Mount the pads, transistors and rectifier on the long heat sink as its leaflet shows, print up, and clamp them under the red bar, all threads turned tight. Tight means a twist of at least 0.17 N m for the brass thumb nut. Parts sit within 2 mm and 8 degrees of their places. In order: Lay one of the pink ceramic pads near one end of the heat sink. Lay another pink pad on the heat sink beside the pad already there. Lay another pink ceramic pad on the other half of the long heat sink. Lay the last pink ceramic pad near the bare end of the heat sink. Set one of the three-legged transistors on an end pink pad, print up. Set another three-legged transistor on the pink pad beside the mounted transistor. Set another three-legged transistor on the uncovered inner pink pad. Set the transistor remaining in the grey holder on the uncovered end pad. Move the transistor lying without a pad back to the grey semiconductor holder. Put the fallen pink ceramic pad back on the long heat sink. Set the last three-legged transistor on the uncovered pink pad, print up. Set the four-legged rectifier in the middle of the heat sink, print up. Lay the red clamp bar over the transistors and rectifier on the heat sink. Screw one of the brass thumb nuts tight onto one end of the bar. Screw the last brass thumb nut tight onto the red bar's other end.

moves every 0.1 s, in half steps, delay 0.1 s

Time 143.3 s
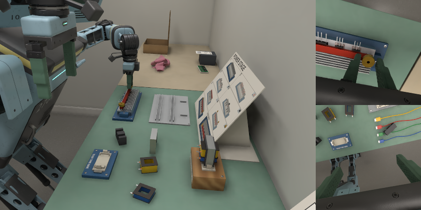C525 R449544370499600500494500400110e383516341 L463614543500600500495500600031e423558609

L500498500500392500500
L500500500500390500500
L500500500500390500500e500496500
L500500500500394500500
L500500500499412498500
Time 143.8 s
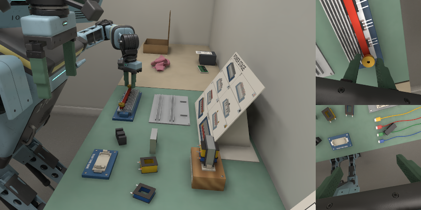C525 R449544370499600500494500400110e383516341 L463614544500600500412500548031e423558609

L500500500499442498489
L500500500500490500500
L500500500501536502500e500492500
L500500500501574502500
L500500500500598500500
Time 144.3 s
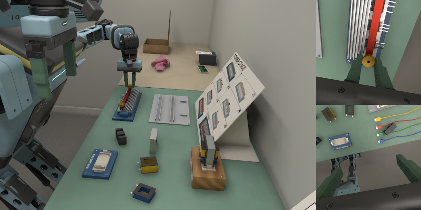C525 R449544370499600500494500400110e383516341 L463613544500600500402500518024e423557609

L500500500500608500495
L500500500501610502500e502498499
L500500500501610502500
L500500500500610500500
L500500500500610500500
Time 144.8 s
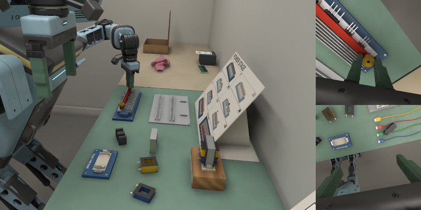C525 R449544370499600500494500400110e383516341 L463614543500600500460500592024e423558609

L500500500502610499500e500498500
L500500500500610500500
L500500500501610502500
L500502500503610501500e504498499
L501502502500610500500
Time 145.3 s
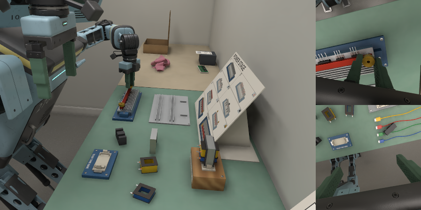C525 R449544370499600500494500400110e383516341 L463614543500600500558500581024e423558609

L501502502500610500500
L501502502500610500500
L501502502502610499500e498496501
L501502502502610499500
L501502502502610499500
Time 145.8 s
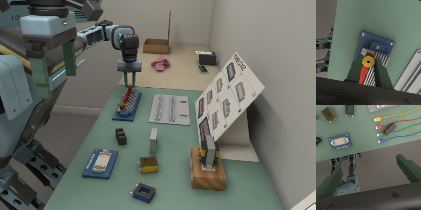C525 R449544370499600500494500400110e383516341 L463614543500600500600500491024e423558609

L501502502501610502500
L501502502501610502500e500496500
L501502502500610500500
L501502502502610499500
L501502502502610499500
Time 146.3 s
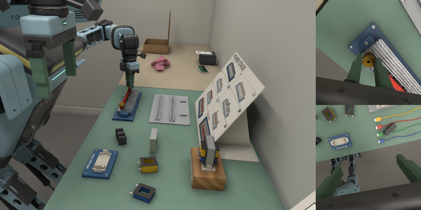C525 R449544370499600500494500400110e383516341 L463614543500600499543500410024e423558609

L501502502500610500500
L501502502501606502500e500498500
L501502502503588501500
L500502500502564499500
L500502500500534500500
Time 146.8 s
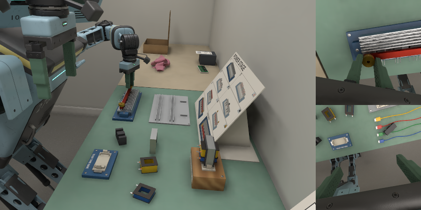C525 R449544370499600500494500400110e383516341 L463614543500600500451500413024e423559609

hold
hold
L500502500500476500510
L500502500500450500507
L500500500500422500500
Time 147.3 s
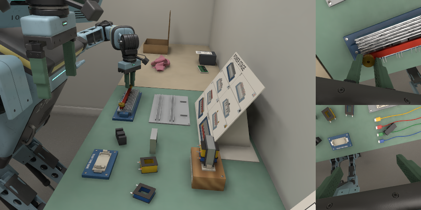C525 R449544370499600500494500400110e383516341 L463614543500600500443500418031e423559609

L500498500500402500500e498494501
L500500500499392498500
L502500499499390498500
L500500500500390500500
L500500500500390500500e500494500
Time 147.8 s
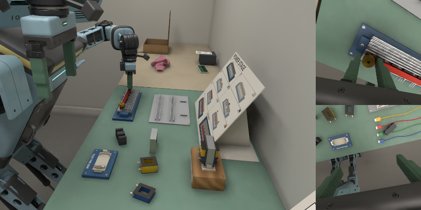C525 R449544370499600500494500400110e383516341 L463614543500600500528500404031e423559609

L500500500500390500500
L500498500500390500500
L500500500500390500500
L500500500499390498500e496496501
L500500500499390498500
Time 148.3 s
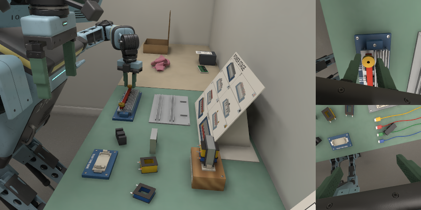C525 R449544370499600500494500400110e383516341 L463614543500600500597500476031e423559609

L500498500499390498500
L500500500500390500500
L500500500500390500500e500496500
L500500500499390498500
L500500500499390498500
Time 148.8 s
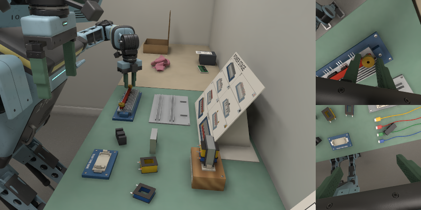C525 R449544370499600500494500400110e383516341 L463614544500600500571500571031e423558609

L500500500500390500500e500496500
L500500500500390500500
L502498499499390498500
L500500500499390498500e496494501
L500500500500392500500
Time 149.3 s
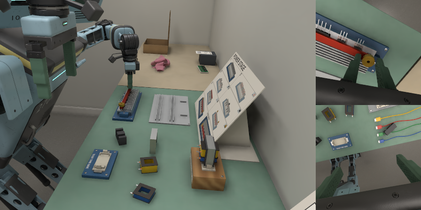C525 R449544370499600500494500400110e383516341 L463613543500600500475500597031e423558609

L500500500500390500500
L500500500500390500500
L500500500499394498500
L500500500499414498500e496494501
L500500500498442501489
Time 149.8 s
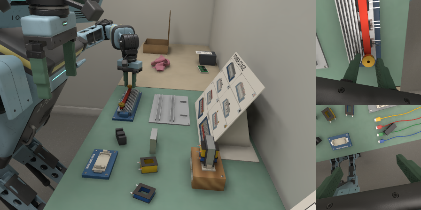C525 R449544370499600500494500400110e383516341 L463614543500600500404500529031e423558609

L500500500498490501500
L500500500500536500500
L500500500502574499500
L500500500502598499500
L500500500501608502495
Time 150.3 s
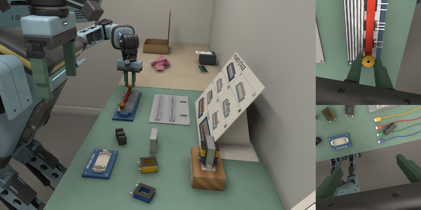C525 R449544370499600500494500400110e383516341 L463613543500600500406500533024e422557609

L500500500501610502500e500496500
L500500500501610502500
L500500500500610500500
L500502500500610500500
L500502500500610500500e498496501
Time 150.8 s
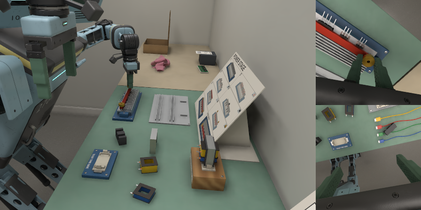C525 R449544370499600500494500400110e383516341 L463613543500600500480500598024e423558609

L500502500502610499500
L500502500502610499500
L500502500501610502500
L501502502501610502500
L501502502500610500500e496498501
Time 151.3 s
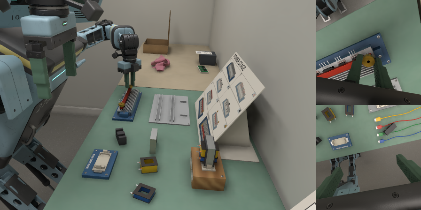C525 R449544370499600500494500400110e383516341 L463614543500600500574500568024e423558609

L501502502500610500500
L501502502500610500500
L501502502500610500500
L501502502502610499500
L501502502502610499500e501496497
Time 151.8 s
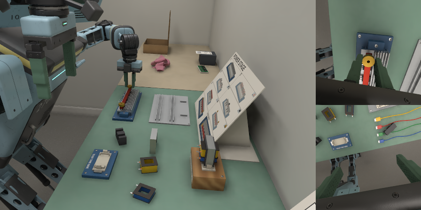C525 R449544370499600500494500400110e383516341 L463614543500600499596500471024e423559609

L501502502503610501500
L501502502501610502500
L501502502501610502500
L501502502502610499500e498498501
L501502502502610499500
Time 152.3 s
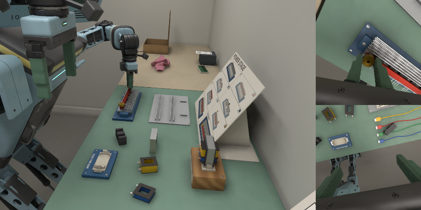C525 R449544370499600500494500400110e383516341 L463614543500600500524500403024e423559609

L501502502502606499500
L501502502501586502500
L500502500501562502500
L500502500502534499500
hold
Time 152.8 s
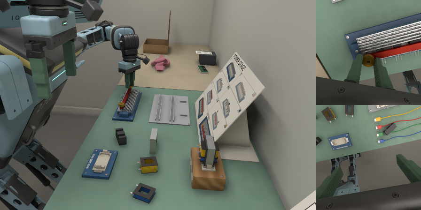C525 R449544370499600500494500400110e383516341 L463614543500600500443500418024e423560609

L500502500500502500500
hold
hold
L500502500500476500510
L500502500500450500507e498492501
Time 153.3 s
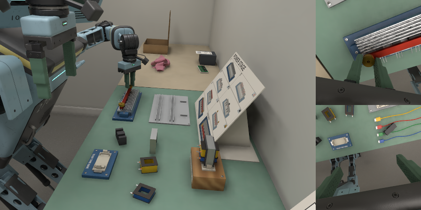C525 R449544370499600500494500400110e383516341 L463614543500600500440500420025e423560609

L500500500500422500500
L500498500500400500500
L500500500500392500500
L500500500499390498500
L500500500499390498500e496496501
